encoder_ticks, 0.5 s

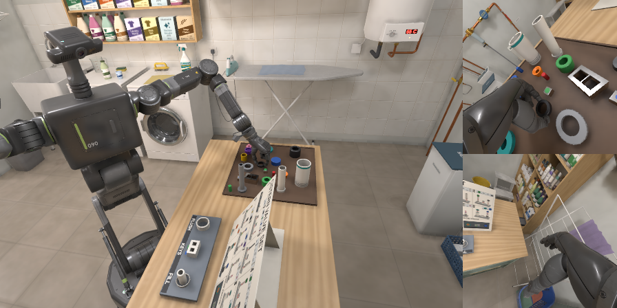R joints 112 42 -70 78 -103 97 -147, 543 -268 1319, 0 0 -100, 100 0 0, 96, tips 15 -12 123, 21 106 124, 4 106 125, -13 107 122, -28 104 102. L joints 52 103 -89 103 49 -24 59, 311 599 882, 0 1 -100, -91 -42 0, 21, tips 15 -21 124, 15 -69 125, 6 -44 71, -10 -40 64, -21 -39 57. Torso joints 349. Base. Camera 1071 -82 1654, -68 46 -57, 59 80 -6
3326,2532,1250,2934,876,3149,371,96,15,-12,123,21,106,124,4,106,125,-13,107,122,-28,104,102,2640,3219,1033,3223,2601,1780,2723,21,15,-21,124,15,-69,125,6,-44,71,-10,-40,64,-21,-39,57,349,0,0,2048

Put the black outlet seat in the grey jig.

3326,2531,1250,2934,876,3149,371,96,15,-12,123,21,106,124,4,106,125,-13,107,122,-28,104,102,2668,3269,1194,3394,2689,1568,2698,6,16,-39,120,17,-53,121,6,-44,66,-10,-40,59,-21,-39,53,349,0,0,2048
